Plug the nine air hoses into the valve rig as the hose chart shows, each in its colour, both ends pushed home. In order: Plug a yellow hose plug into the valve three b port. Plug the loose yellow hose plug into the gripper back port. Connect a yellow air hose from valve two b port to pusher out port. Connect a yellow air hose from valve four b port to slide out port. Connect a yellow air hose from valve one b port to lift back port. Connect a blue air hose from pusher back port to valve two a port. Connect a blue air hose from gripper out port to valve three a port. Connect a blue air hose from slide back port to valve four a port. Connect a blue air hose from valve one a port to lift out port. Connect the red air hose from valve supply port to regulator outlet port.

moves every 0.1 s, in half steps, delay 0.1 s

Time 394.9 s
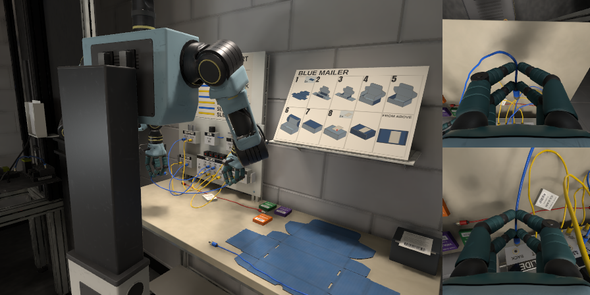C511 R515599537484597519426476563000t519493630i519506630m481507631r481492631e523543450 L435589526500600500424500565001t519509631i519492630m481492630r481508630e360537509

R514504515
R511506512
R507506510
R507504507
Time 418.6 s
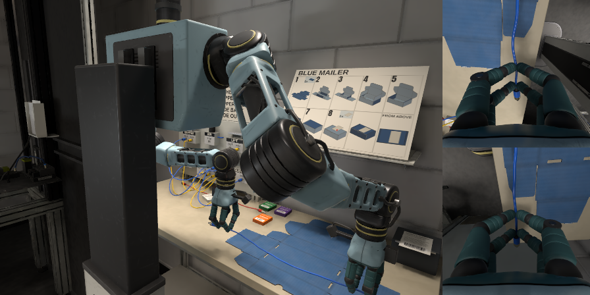C511 R580608381500600500570500571000t519491630i519507630m481509630r481492630e521525342 L505608451500600500439500421000t518507629i519493629m481492629r481508629e437552487

Ri500490496m500488495r500512495
Rt500508497
Ri500489495m500487494r500513494
hold
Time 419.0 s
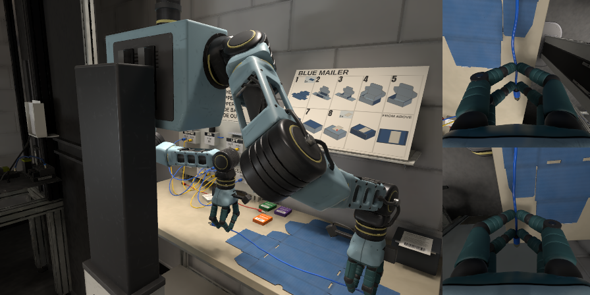C511 R580608381500600500570500571000t519492630i519507630m481509630r481492630e521525342 L505608452500600500439500421000t518507629i519493629m481492629r481508629e437552487

R497478500t500509496i500488494m500486493r500514493 L497482500
R496442501i500487494m500485493 L497454500
R482420522500492500500r500515493e473496495 L491432511500506500500
R457426557500480500500t500511494i500485492m500483491r500517491e476504501 L479424531499516501500
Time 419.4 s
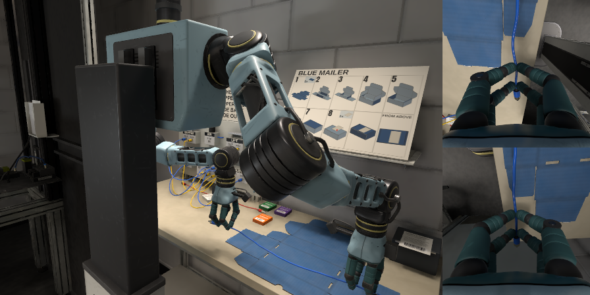C511 R580604381500600500570500571000t519492630i519507630m481509630r481492630e520523341 L505605452500600500439500421000t518507629i519493629m481492629r481508629e437552487

R435448595500468500500t500513494i500482491m500481490r500519490 L463438560500530503500
R421470617500460500500t500514493i500480489m500479488r500521488 L451462585501540501500e463482580
R418484625501456501500m500478488r500522488 L444484598501546501500
R418490622501456501500 L442494602501546501500
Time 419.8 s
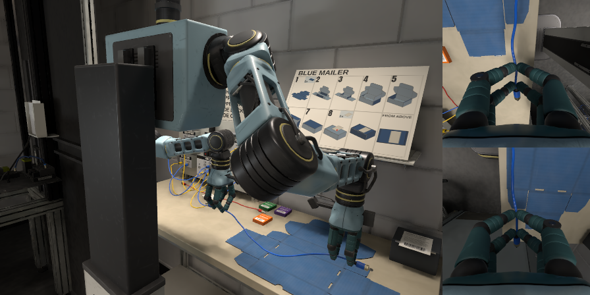C511 R571594394501600499558500582000t519492630i519507630m481508630r481492630e518524342 L500594460500600500428500431000t519507629i519493629m481492629r481508629e433550496

R423492614501458501500 L447496592501544504500
R431492599501462501500 L451496579501538504500
R450494572501472501500 L465496558501528501500
R471496539 L479498533
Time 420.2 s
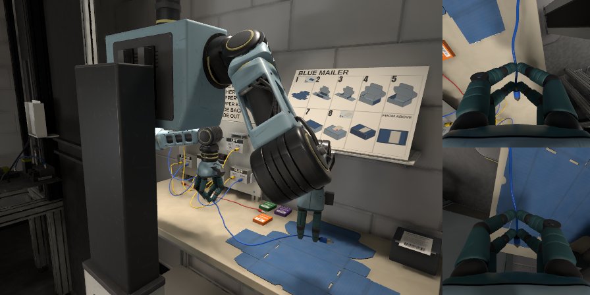C511 R558592415501600499535500594000t519492630i519507629m481508630r481493630e526528346 L491593476500600501412500453000t519507629i519493629m481492629r481508629e423544510

R487498515
Rt500512494i500484491m500481490r500518490 L497500500501502501500
Rt500507497i500490496m500488495r500512495
Rt500506498i500493497m500491496r500509496
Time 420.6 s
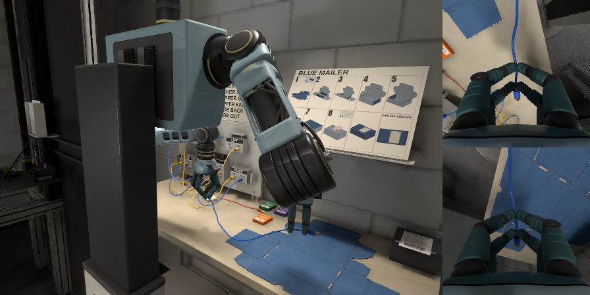C511 R554592420500600500529500596000t519492630i519507629m481508630r481492630e528530348 L488593481500600501409500459000t519507629i519493629m481492629r481508629e419542513

L497500500
Rm500490496
Ri500492496
Ri500491496r500510495
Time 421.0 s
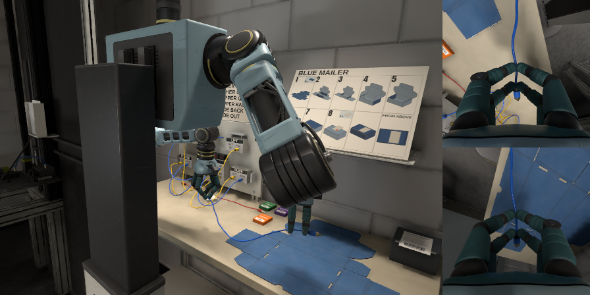C511 R554592420500600500529500596000t519492631i519507630m481509630r481492631e528530348 L489593481499600501409500459000t519507629i519493629m481492629r481508629e420542513

Rt500507497m500489495r500511495
Ri500490496m500488495r500512495
Rt500508497 Le492512480
Ri500489495m500487494r500513494 Le481526451
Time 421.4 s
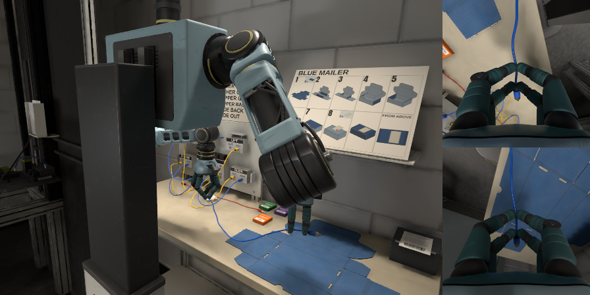C511 R554592420500600500529500596000t519492631i519507630m481508630r481492631e528530348 L488593481499600501409500459000t519507629i519493629m481492629r481508629e420542513

Rt500509496 Le476536429
Ri500488495 L497498497e477536417
Le480534412
Le486522430
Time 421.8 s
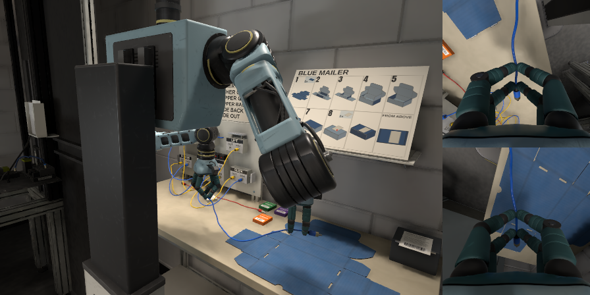C511 R554592420500600500529500596000t519492631i519507630m481508631r481492631e528530348 L489592481499600501409500459000t519507629i519493629m481492629r481507629e416548502

hold
hold
hold
hold
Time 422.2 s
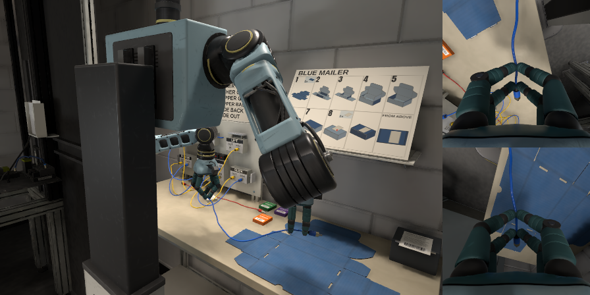C511 R554592420500600500529500596000t519492631i519507630m481508631r481492631e528530348 L488592481499600501409500459000t519507629i519493629m481492629r481507629e415550494

R474498536500486500500 L475498540500518500500
R449496574500472500500 L451496582500538500500
R428492610500460500500e530562581 L427496624500556500500t500491496i500515492m500516492r500484492
R415490628500454500500t500510495i500486493m500484492r500516492e523574605 L416496644501564501500t500489495i500517491m500518490r500482490
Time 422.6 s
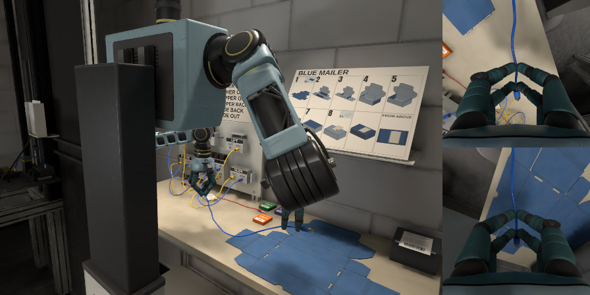C511 R549592427500600500519500598000t519492631i519507630m481508631r481492631e531533352 L484592489500600502404500472000t519507629i519493629m481492629r481507629e410548498

R410490638500452500500t500512494i500484491m500482491r500518490 L410494655503568500500i500518490m500520489r500481489
R410490638501450501500t500513493i500482490m500480489r500520489 L408492656503570500500r500481490
R412488636501450501500t500515493i500480489m500478488r500522488 L410490658503572500500
R412488636501448501500t500515492i500479488m500477487r500523487 L410490658503572500500t500488494i500519490
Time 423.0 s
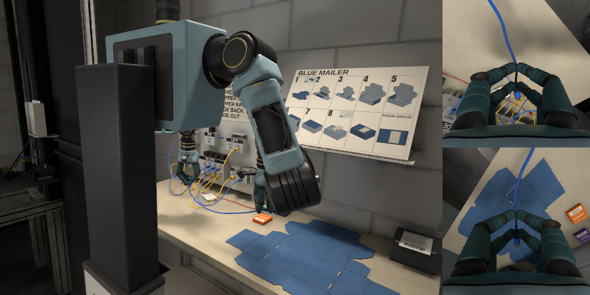C511 R534590451501600499490501599000t519492631i519507630m481508630r481492631e534546373 L468591516501600503401500514000t519507629i519493629m481492629r481507629e393533514

R412488636503448500500 L412490658503570500500r500481490
R412490636501448501500 L421492661503568500500
R412490636503450503500 L458504662503560500500
R413490638503450503500 L503516657503550500500
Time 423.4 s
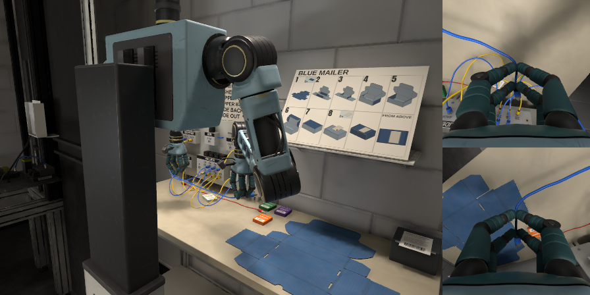C511 R518589476501600499459502591000t519492631i519506630m481508630r481493631e533551400 L453590545502600503416500554000t519507629i519493629m481492630r481507629e382512523

R416490635503450503500 L547522637503534500500t500489495i500518491m500519490
R420490631503452503500 L572522614503520500500t500490495i500517491m500518490r500483491
R428490616503456503500 L576514585t500489495r500482491
R437490596504462502500t500511494i500485492m500483491r500517491e480442604 L563506561504504502500t500488494i500518490m500520489r500481490
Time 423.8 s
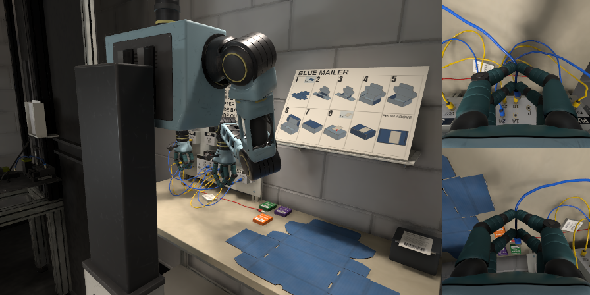C511 R504588500501600498434502575000t519493630i519506630m481508630r481493631e527546426 L460594570504600502428501569000t519507629i519493629m481492630r481507629e394520526

R460492560504476502500t500506497i500492496m500489495r500511495e495456568 L540498531
R481494526t500504499i500496498m500493497r500507497 L520496509
Ri500495498 Li500519490
Rt500506498i500493497m500491496r500509496 Lt500493497i500512494m500513493r500487494
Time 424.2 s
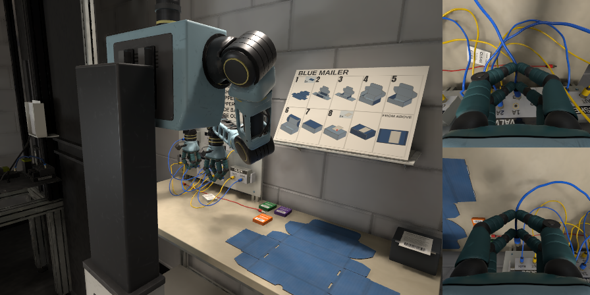C511 R497587511501600499424501565000t519492631i519506630m481508631r481492631e524539440 L467595577503600504429500570000t519507629i519493629m481492630r481507629e405524529

Ri500492496m500489495r500511495 Lt500496499i500506497m500508497r500493497
Rt500506497 L500500497500500500500
Li500507497
R502500496
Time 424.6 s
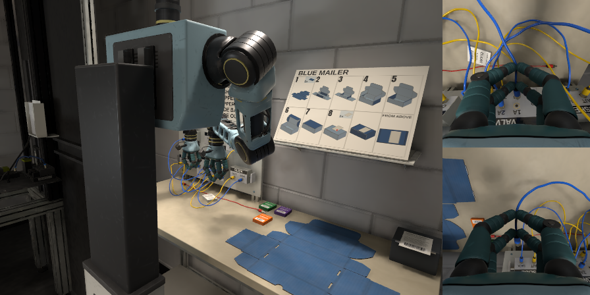C511 R497587511500600500424500565000t519493631i519506630m481508631r481492631e524539440 L467595577503600504429500570000t519507630i519492629m481492630r481507630e405524529

Li500509496m500509496r500491496
Lt500495498m500510496
Li500510496r500490496
R502500496 Lm500511495
Lt500494498
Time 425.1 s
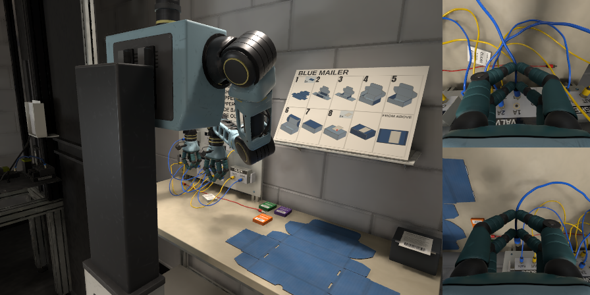C511 R497587511500600500424500565000t519493630i519506629m481508631r481492631e525539439 L467595577503600504429500570000t519507630i519493630m481492630r481507630e405524529

Lt500493497i500511495m500512494r500489495
Li500512495r500488495
Lm500513494r500488494
L506498500503504497500
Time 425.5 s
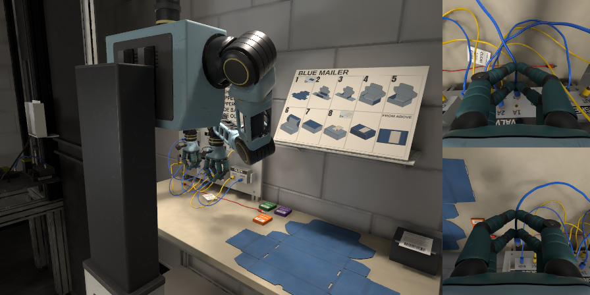C511 R497587511500600500424500565000t519493630i519506629m481508631r481492631e525539439 L467595577503600504429500570000t519507630i519493630m481492630r481507630e405524529

L514496509510508490500i500512494
L519496515513510488500
L519498517t500495498i500508496m500509496r500491496
L515502513
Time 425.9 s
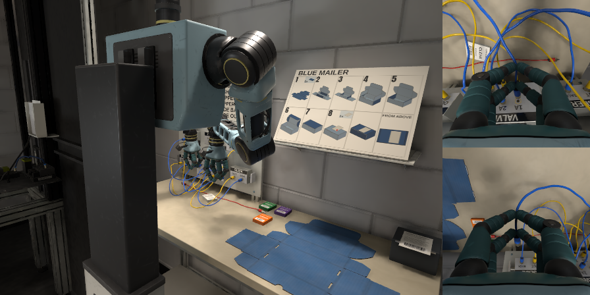C511 R497587511500600500424500565000t519493630i519506629m481508631r481492631e525539439 L469595579508599509432499573000t519507630i519493630m481492630r481507630e405524529

L512506510
L511506506i500509496m500510496
L508502506
Lt500494497i500510495m500511495r500490495
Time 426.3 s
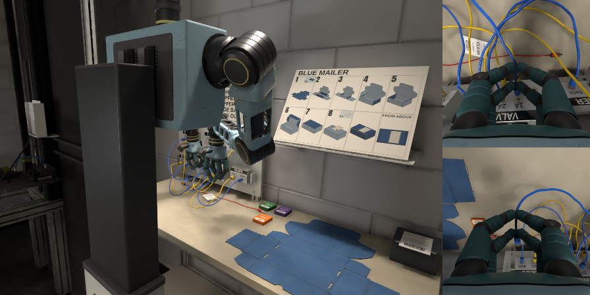C511 R497587511500600500424500565000t519493630i519506629m481508631r481492631e525539439 L472596581509599509432500573000t519507630i519493630m481492630r481507630e408525529

hold
R500498497 Lt500492496i500513494m500513493r500487494
Lt500491496i500515493m500516492r500485493
Lt500489495i500517491m500518491r500483491
Lt500488494i500519490m500520489r500481490
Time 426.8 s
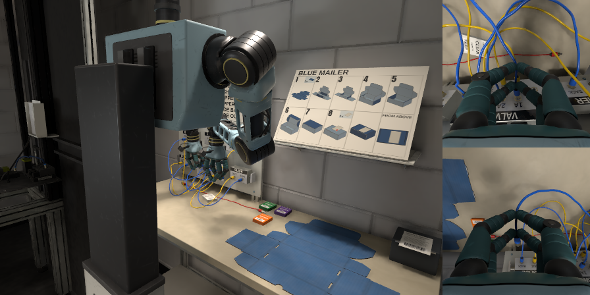C511 R497587511500600500424500565000t519493630i519506629m481508631r481492631e525539439 L472596582509599509432499573000t519507630i519493630m481492630r481507630e409525529

L504498499t500492497i500513494m500514494r500487494
L507496502t500496498i500507497m500507496r500493497
L510496504t500497499i500506498m500506497r500494498
L510498507m500507497
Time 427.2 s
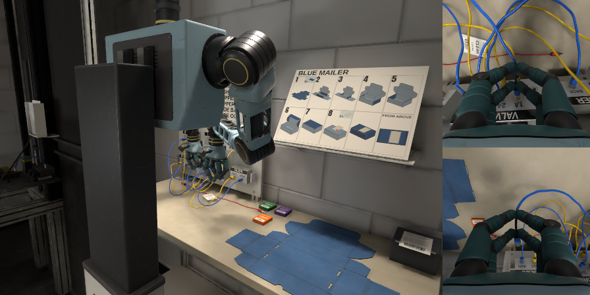C511 R497587511500600500424500565000t519493630i519506629m481508631r481492631e525539439 L472596582509599509432499573000t519507630i519493630m481492630r481507630e409525529

L511498509
L512498510
L512498510
L514498512
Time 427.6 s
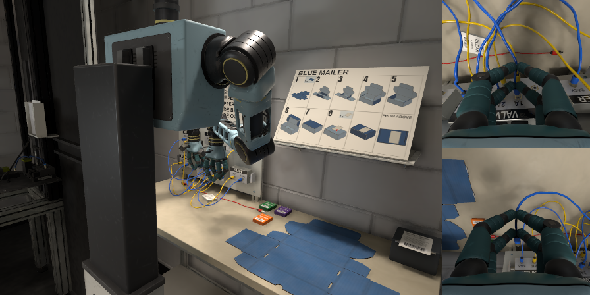C511 R497587510500600500424500565000t519493630i519506629m481508631r481492631e525539439 L473596583509599509432499573000t519508630i519493630m481492631r481506630e411525529

Lt500496498
L511498509
hold
hold
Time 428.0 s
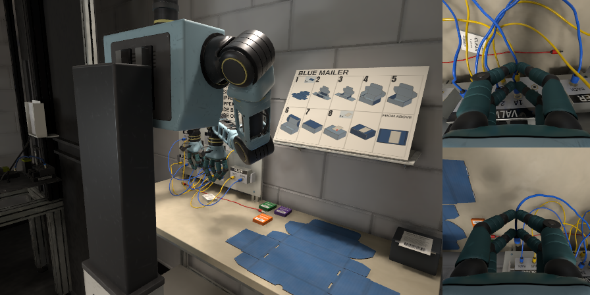C511 R497587510500600500424500565000t519493630i519506629m481508630r481492631e525539439 L473596583509599509432499573000t519508630i519493630m481492630r481505630e413525530

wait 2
L511496506
L510496507
L510494507
L510494507
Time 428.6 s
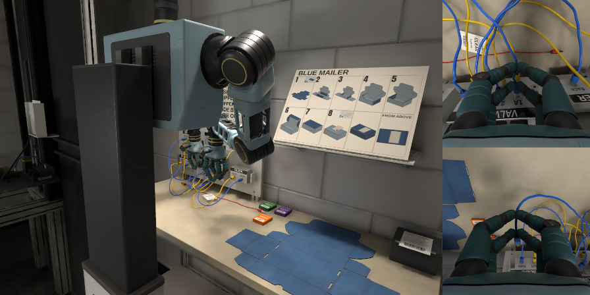C511 R497587510500600500424500565000t519493630i519506629m481508630r481492631e525539439 L473596583509599509432499573000t519508630i519493630m481492630r481506630e413525530

hold
L510494507
hold
L510494504
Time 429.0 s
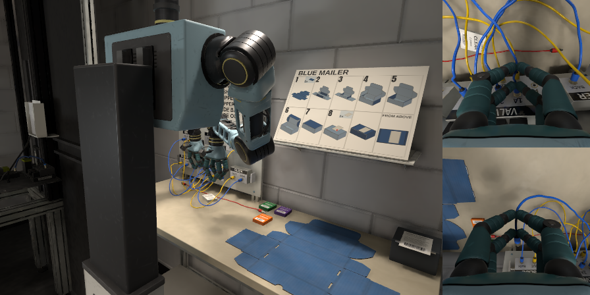C511 R497587511500600500424500565000t519493630i519506629m481508630r481492631e525539439 L474595584509599509432499573000t519508630i519493630m481493630r481506630e413525530

L510496504t500495498i500507497m500507497r500493497
L511498506t500494498i500508496m500508496r500492496
Li500509496r500491496
Lt500493497i500510495m500510496r500490495
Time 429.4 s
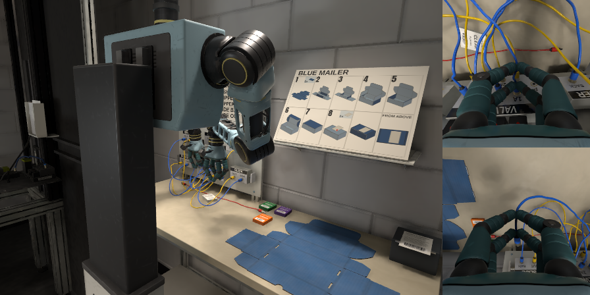C511 R497587510500600500424500565000t519493630i519506629m481508630r481492631e525539439 L474595584509599509432499573000t519507630i519493630m481494630r481506630e413525530

Lt500492496i500512494m500511495r500489494
Li500513494m500513494r500487494
Lt500491496i500514493m500514493r500486493
L508500503
L506500500t500495497i500509495m500509495r500491495
L502500496t500503500i500499499m500499499r500501499
Lt500508501i500492501m500492501r500508501
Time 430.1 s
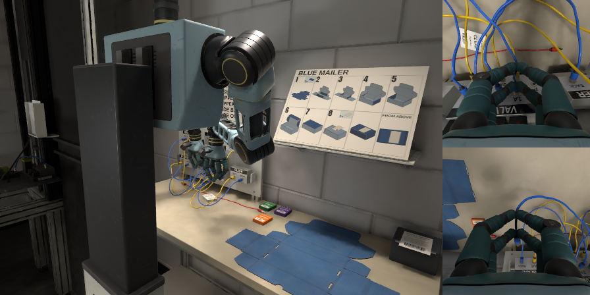C511 R497587510500600500424500565000t519493630i519506629m481508630r481492631e525539439 L474595584509599509432499573000t519507630i519494630m481494629r481506630e413525530

R499498496 L500496494t500509501i500490501m500490502r500510501
R483486483 L492484486i500491501m500489502r500510501
R464472471501500499500 L479472475t500502500i500496500m500495501r500509501
R446458458e500504494 L466470461499500501500i500499500m500499500r500503500
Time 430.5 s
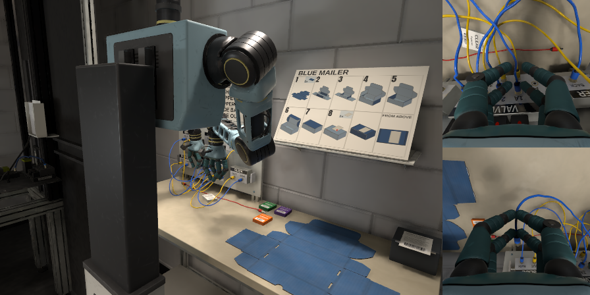C511 R496586510500600500424500566000t519493630i519506629m481508630r481492631e525539439 L474594583509599510432499573015t519516631i519485631m481484631r481516631e411525530

R435452449501500499500t500508496i500489495m500487494r500513493e500502497 L453476448497500503500r500499500
R429450443t500509496i500487494m500485493r500515492e503498503 L440486428496500504500m500501500
R429448443500500500500t500511495i500485493m500483492r500518491e505490511 L426492410494500506500
R431450444501500499500t500512494i500483491m500481490r500520489e511482520 L414496394491500505500
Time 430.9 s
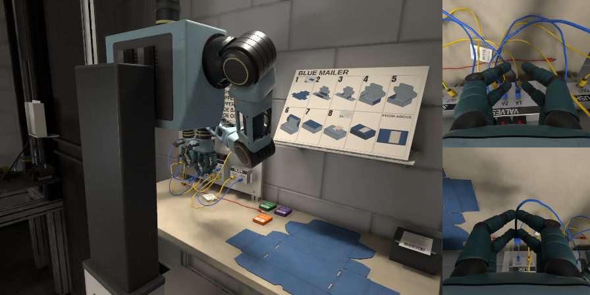C511 R484577501501600502424500566000t519493630i519506629m481508630r481492631e524540437 L465590574508599509432499573015t519516631i519484631m481484631r481516631e400522528

R435454446t500514493i500481489m500479488r500522487e511476526 L407498390490500507500
R443460452t500510496i500487494m500485493r500516492e506478527 L412510404488494508500
R453466459t500505498i500493497m500491496r500510496e501480524 L427522432487488510500
R471478472t500504498i500495498m500493497r500508496e498486518 L454522461490488507500
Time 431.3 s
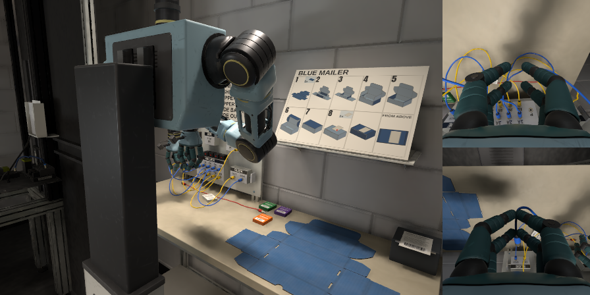C511 R473570492502600503424500566000t519493630i519506630m481507630r481492631e526537441 L449591557504600505431499572015t519516631i519484631m481485631r481516631e383510524

R486490485t500505498i500494498m500492497r500509496
Ri500492497m500491496r500510496
Rt500506497i500491496m500489495r500512494
Rt500507497i500490495m500488494r500513494
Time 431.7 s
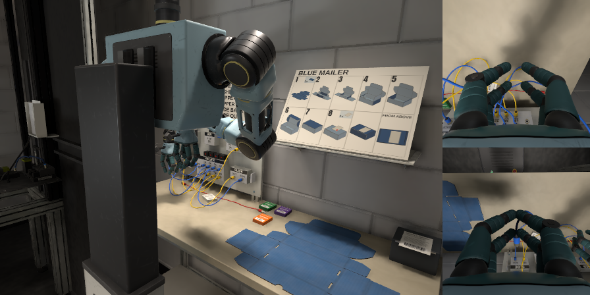C511 R470568490502600502425500566000t519494630i519506630m481508631r481492631e526536443 L445593554502600501428500569015t519516631i519484631m481485631r481516631e381507523

Ri500489495m500487494r500514493
Rt500508496i500488494m500485493r500516492
Rt500509495i500487493m500484492r500517491
R500498497i500486493m500483492r500518491 L502498496
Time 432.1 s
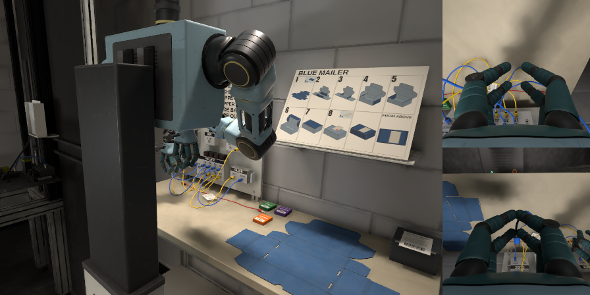C511 R470568490502600502424500566000t519494630i519505630m481507630r481492631e526536443 L445593553501600501428500569015t519516631i519484631m481485631r481516631e381507523

Rt500510495i500484492m500482491r500519490
Rt500511495i500483491m500481490r500520489
Ri500484492m500482491r500519490
Rt500509496i500487493m500484492r500517491
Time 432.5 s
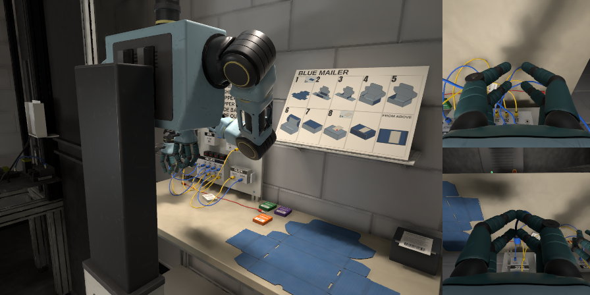C511 R470568490502600502424500566000t519494630i519505630m481507630r481492631e526536443 L445593553501600501428500569015t519516631i519484631m481485631r481516631e381507523

Rt500507497i500489495m500487494r500514493
Rt500506498i500491496m500489495r500513495
Rt500507497i500490495m500487494r500514493
Rt500508496i500488494m500486493r500515492
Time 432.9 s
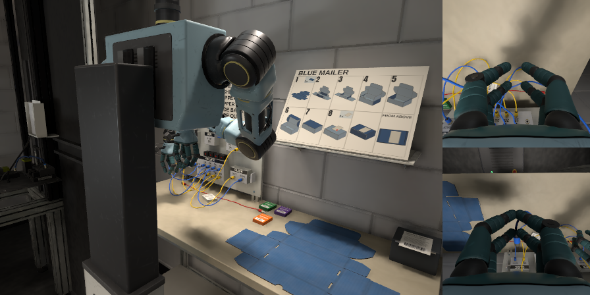C511 R470568490502600502424500566000t519494630i519505630m481507631r481492631e526536443 L445593553501600501428500569015t519516631i519484631m481485631r481516631e381507523

Rt500509495i500487493m500484492r500517491
Rt500510495i500486492m500483491r500518490
Rt500510495i500484492m500482491r500519490
Ri500484491m500482490
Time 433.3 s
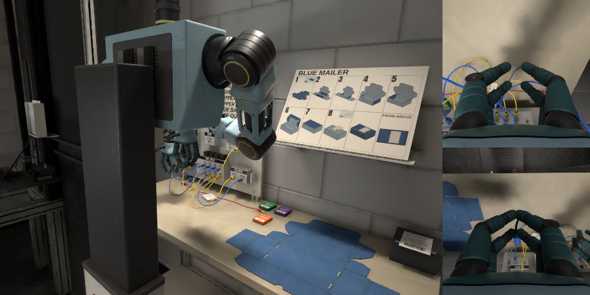C511 R470568490502600502424500566000t519494630i519505630m481507631r481492631e526536443 L445593553501600501428500569015t519516631i519484631m481485631r481516631e381507523

Rt500509496i500486493m500484492r500517491 L502498496e499512493
Rt500507497i500489495m500486494r500515493 Le498534480
Rt500506498i500491496m500488495r500513494 Le497556465
Rt500507497i500489495m500487494r500514493 Le500574450
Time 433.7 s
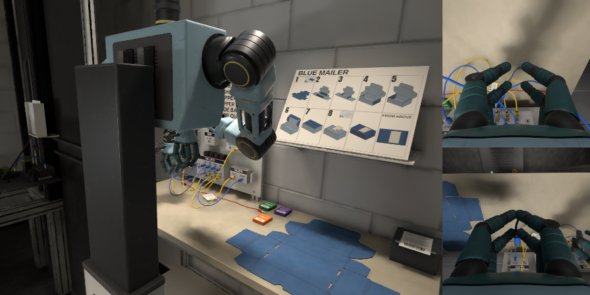C511 R470568490502600502424500566000t519494630i519505630m481507631r481492631e526536443 L446593553502600501428501569015t519516631i519484631m481485631r481516631e380509522

Rt500508496i500488494m500486493r500516492 L500500497e507584441
Rt500509496i500486493m500484492r500517492 Le517592434
Rt500510495i500485492m500483491r500518490 Le530594430
Ri500484492m500482491r500519490 Le541592428
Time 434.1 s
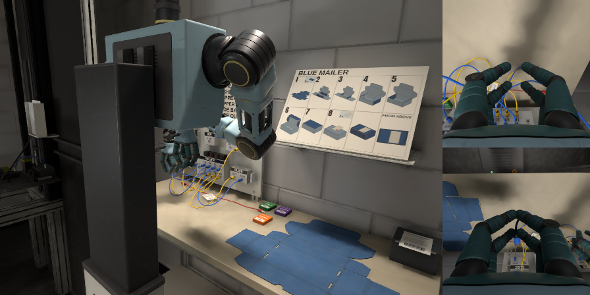C511 R470568490502600502424500566000t519494630i519505630m481507631r481492631e526535443 L446593553502600501428501569015t519516631i519484631m481485631r481516631e381523513

Rt500511495i500483491m500481490r500520489 Le554588426
Rt500510495i500485492m500482491r500519490 Le563582429
Rt500508496i500487493m500485492r500516492 Le551558449
Rt500507497i500490495m500487494r500514493 L502498496
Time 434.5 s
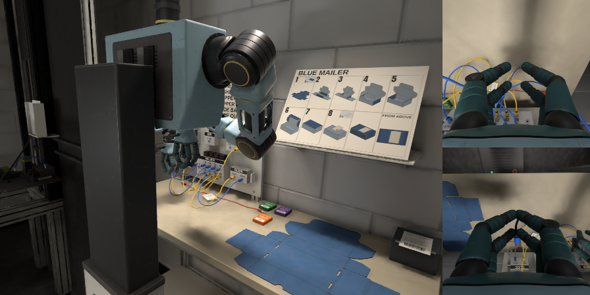C511 R470568490502600502424500566000t519494630i519505630m481507631r481492631e526535443 L445593553502600501427501569015t519516631i519484631m481485631r481516631e389539500

Rt500506498i500491496m500489495r500512495
Rt500507497i500490495m500488494r500513494
Ri500489495m500486494r500515493
Rt500509496i500487494m500485493r500516492
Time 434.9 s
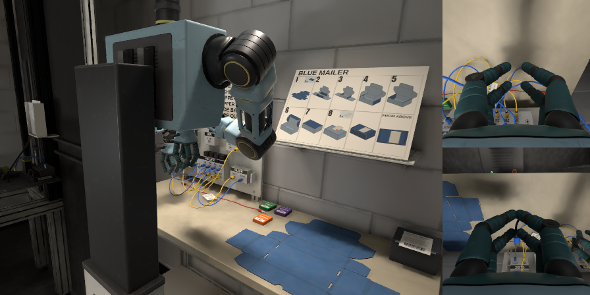C511 R470568490502600502424500566000t519494630i519506630m481507631r481492631e526536443 L445593553501600501427500569015t519516631i519484631m481485631r481516631e393542496

Rt500509495i500486493m500484492r500518491
Rt500510495i500485492m500483491r500519490
Rt500511494i500483491m500482490r500520489e508490509
Rt500510495i500484492m500482491r500519490e519478517
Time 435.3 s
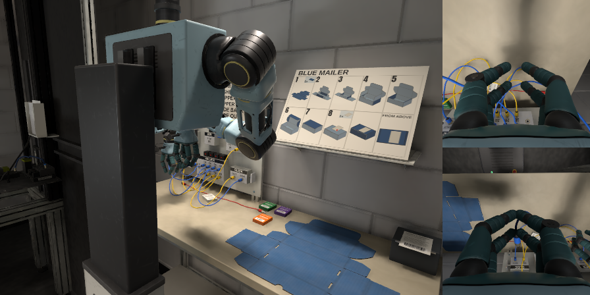C511 R470568490502600502424500566000t519495630i519506630m481507631r481492631e526536443 L445593553501600501428500569015t519516631i519484631m481485631r481516631e393542496

Rt500508496i500487493m500485492r500516491e523472522
Rt500507497i500489495m500488494r500514493
Rt500505498i500492496m500490495r500511495
Ri500491496r500512495
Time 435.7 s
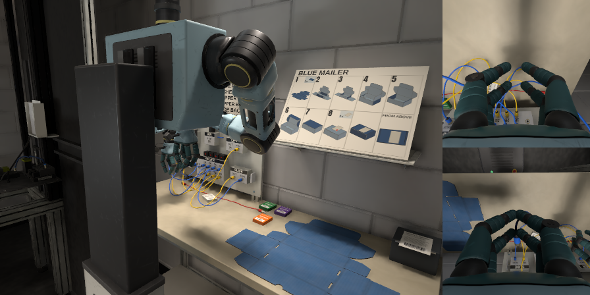C511 R470568490502600502424500566000t519494630i519506630m481507631r481492631e529532446 L445593553501600501428500569015t519516631i519484631m481485631r481516631e393542496

Rt500507497i500490495m500488494r500513494
Ri500489495m500487494r500515493
Rt500508496i500487494m500485493r500516492
Rt500509496i500486493m500484492r500517491
